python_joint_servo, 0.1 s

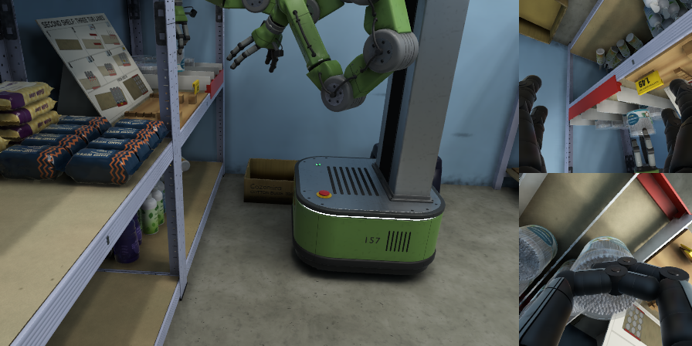R joints 8 58 34 18 125 141 -18, 685 -280 624, 0 0 -100, -71 70 0, 0, tips 18 27 95, 18 -4 118, -18 50 147, -18 -50 147. L joints -41 -23 55 112 132 133 27, 392 -85 610, 46 -43 -78, 79 59 13, 126, tips 18 74 147, 18 -74 147, -18 -74 147, -18 74 147. Torso joints 271. Base. Camera 296 1318 817, 4 -92 -39, -100 -5 3
right.servo_j([0.134, 1.006, 0.598, 0.310, 2.182, 2.461, -0.315])
right.gripper.move(0.000)
right.move_thumb(0.018, 0.027, 0.095)
right.move_index(0.018, -0.004, 0.118)
right.move_middle(-0.018, 0.050, 0.147)
right.move_ring(-0.018, -0.050, 0.147)
left.servo_j([-0.722, -0.404, 0.967, 1.957, 2.307, 2.326, 0.472])
left.gripper.move(0.126)
left.move_thumb(0.018, 0.074, 0.147)
left.move_index(0.018, -0.074, 0.147)
left.move_middle(-0.018, -0.074, 0.147)
left.move_ring(-0.018, 0.074, 0.147)
torso.move(0.271)
base.move(0.000, 0.000, 0.000)

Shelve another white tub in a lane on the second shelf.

right.servo_j([0.137, 0.976, 0.564, 0.345, 2.222, 2.407, -0.260])
right.move_thumb(0.018, 0.028, 0.101)
right.move_index(0.018, -0.012, 0.108)
right.move_middle(-0.018, 0.034, 0.146)
right.move_ring(-0.018, -0.034, 0.146)
left.servo_j([-0.723, -0.401, 0.964, 1.959, 2.305, 2.329, 0.470])
left.move_middle(-0.018, -0.073, 0.147)
